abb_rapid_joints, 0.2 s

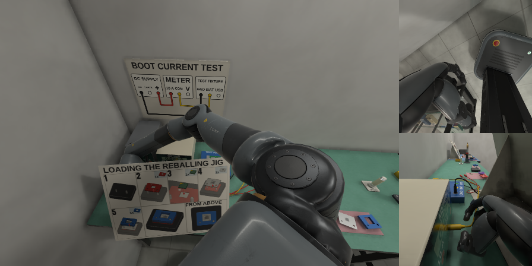R joints 69 31 -99 62 -100 105 36, 471 -228 806, 19 -53 -82, -92 -38 4, 11, tips 17 27 108, 26 66 109, 6 44 75, -13 40 66. L joints -40 36 -20 125 40 -100 81, 102 225 724, -66 -65 -39, 0 -52 85, 29, tips 17 -15 108, 27 -77 109, 6 -44 75, -13 -40 67. Torso joints 687. Base. Head -43 45. Camera 110 -56 1445, 52 -49 -70, -68 -73 0
T_ROB_R: MoveAbsJ [69.0,31.5,-98.6,62.3,-99.6,105.5,36.3], vmax, fine, tool0;
T_ROB_R: g_MoveTo 11.4;
T_ROB_R: Set_thumb [17.3,27.0,107.5];
T_ROB_R: Set_index [25.7,65.7,108.8];
T_ROB_R: Set_middle [5.6,44.2,74.6];
T_ROB_R: Set_ring [-13.1,39.9,66.2];
T_ROB_L: MoveAbsJ [-39.7,35.7,-19.5,124.9,40.3,-99.7,80.7], vmax, fine, tool0;
T_ROB_L: g_MoveTo 28.6;
T_ROB_L: Set_thumb [17.4,-15.2,108.3];
T_ROB_L: Set_index [26.7,-77.0,109.4];
T_ROB_L: Set_middle [5.6,-43.6,74.9];
T_ROB_L: Set_ring [-13.1,-40.4,66.6];
Set_torso [687.1];
Set_base [0.0,0.0,0.0];
Set_head [-42.9,44.5];

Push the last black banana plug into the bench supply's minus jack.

T_ROB_R: MoveAbsJ [72.8,31.0,-102.4,64.5,-95.5,105.3,38.6], vmax, fine, tool0;
T_ROB_R: g_MoveTo 11.6;
T_ROB_R: Set_thumb [17.2,27.1,107.5];
T_ROB_R: Set_index [25.5,66.1,108.8];
T_ROB_R: Set_middle [5.6,44.0,74.5];
T_ROB_R: Set_ring [-13.4,40.0,66.2];
T_ROB_L: MoveAbsJ [-39.6,35.7,-19.6,124.7,40.3,-99.5,80.5], vmax, fine, tool0;
T_ROB_L: g_MoveTo 29.0;
T_ROB_L: Set_thumb [17.5,-14.9,108.6];
T_ROB_L: Set_index [26.7,-77.3,109.2];
T_ROB_L: Set_middle [5.6,-43.7,74.9];
T_ROB_L: Set_ring [-13.1,-40.3,66.6];
Set_torso [688.0];
Set_head [-42.8,44.5];
